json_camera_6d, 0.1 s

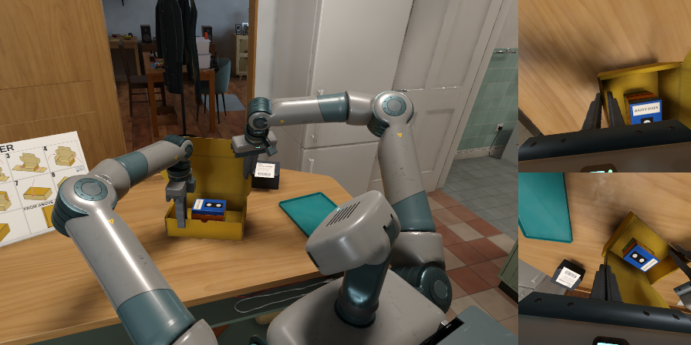R -38 5 1108, -16 64 75, -92 18 -35, 2. L -244 157 1069, -5 87 49, 6 -48 87, 14. Base. Camera 1631, 5 -87 -49
{"right": {"position": [-0.038, 0.005, 1.108], "rotation": [0.362, 0.747, -0.558, -0.919, 0.184, -0.350], "gripper": 0.002}, "left": {"position": [-0.244, 0.157, 1.069], "rotation": [-0.997, -0.077, 0.030, 0.064, -0.485, 0.872], "gripper": 0.014}, "base": [0.000, 0.000, 0.000]}

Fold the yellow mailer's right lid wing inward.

{"right": {"position": [-0.038, 0.006, 1.109], "rotation": [0.362, 0.744, -0.562, -0.917, 0.177, -0.357], "gripper": 0.000}, "left": {"position": [-0.244, 0.157, 1.069], "rotation": [-0.997, -0.076, 0.030, 0.064, -0.485, 0.872], "gripper": 0.000}, "base": [0.000, 0.000, 0.000]}
